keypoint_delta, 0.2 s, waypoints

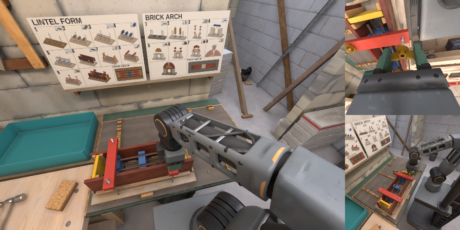R 0 440 241, 0 100 0, 21 0 -98, 51. Base. Head -12 44. Camera 677, 0 69 72, 100 0 0

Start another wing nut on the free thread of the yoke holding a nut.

R502515500502500490498500510 B500500500
